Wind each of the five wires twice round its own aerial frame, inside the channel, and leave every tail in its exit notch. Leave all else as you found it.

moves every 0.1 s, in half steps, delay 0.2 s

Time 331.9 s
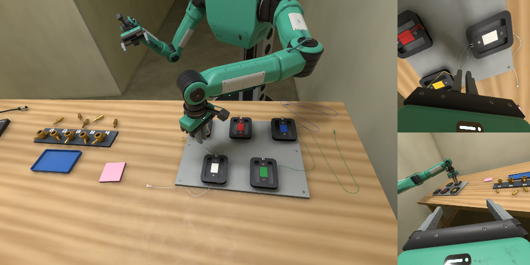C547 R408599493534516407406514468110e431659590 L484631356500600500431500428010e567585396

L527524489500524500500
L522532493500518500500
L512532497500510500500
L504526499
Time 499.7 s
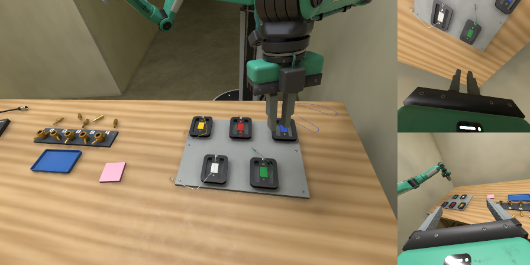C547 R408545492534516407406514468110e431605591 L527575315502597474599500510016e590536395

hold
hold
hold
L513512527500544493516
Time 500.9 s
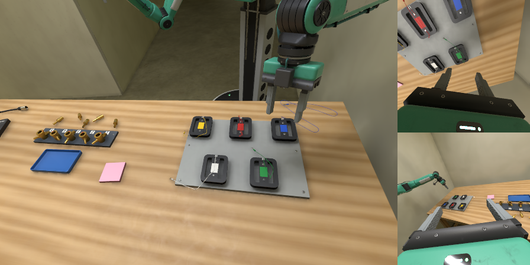C547 R408544492534516407406514468110e431603591 L539592339493596473570486430059e621538404

L544570591494560492510
R501498504 L543574589493564490500
L541574586491568489514
L538576578489578488500
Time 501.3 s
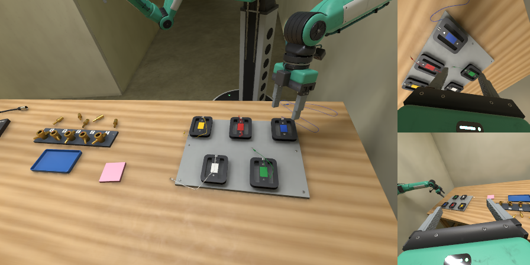C547 R408544492534516407406514468110e431603591 L548608358488596473531478407076e637535412

L532572565487586487507
L518552538485576488500
L506528516487560492503
L501512504491542494500
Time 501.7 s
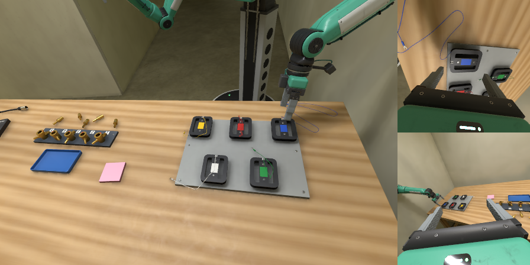C547 R408544492534516407406514468110e431603591 L556625375482595474472469409097e645532417

L502502503495526496500
L502498503498514497500
hold
hold
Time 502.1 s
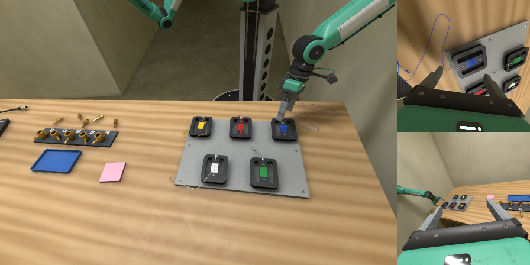C547 R408544492534516407406514468110e431603591 L557629376477594474441466427100e645532418

hold
hold
L500506493500488500504
L502514484502478499508
L501520483502476499500
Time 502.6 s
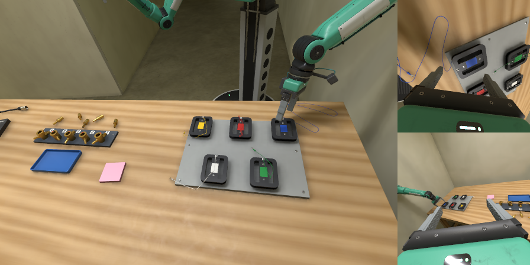C547 R408544492534516407406514468110e431603591 L557630376478594474440466427102e645532418

L498522487502480499500
L497522492500488500500
L496522493500494500500
L497518495
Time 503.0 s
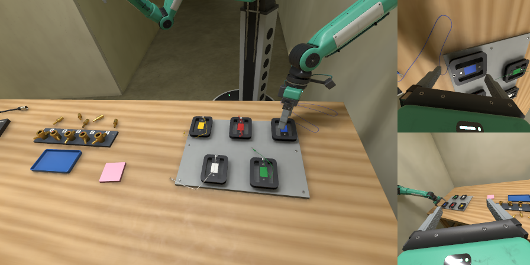C547 R408544492534516407406514468110e431603591 L557635372483595472452468418108e642535416

L499512498e487504492
L498506501
L498498501
hold
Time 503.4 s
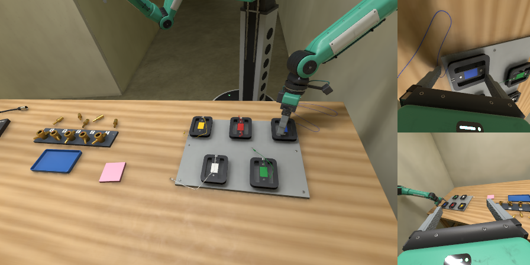C547 R408544492534516407406514468110e431603591 L557639371484595472454468417108e639538414

hold
L488500508501508502500
L476502514499516503500
L472502516499524503500
L473500518501530502493
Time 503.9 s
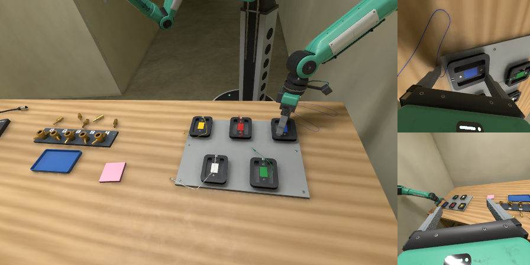C547 R408544492534516407406514468110e431603591 L555639372482595473452468419108e639538414

L477500520500534500500
L481498522498536501496
L484498523498536501500
L487500523498534501494
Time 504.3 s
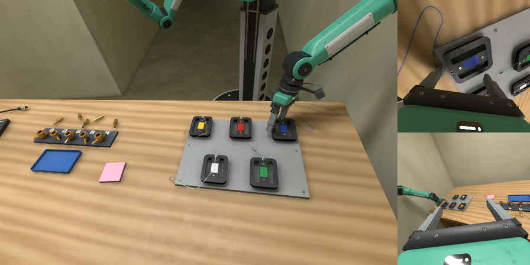C547 R408544492534516407406514468110e431603591 L550640375476595478435467431101e637539413

L488500525500534500500
L489500524499536498492
L489500524498536497500
L492502524498534494490
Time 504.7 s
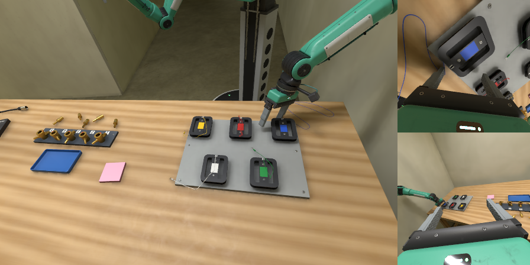C547 R408544492534516407406514468110e431603591 L547640380471594484419467451090e637539413

L494504523498534494500
L496502522499536496490
L497502521502536496500
L501502519502534496489
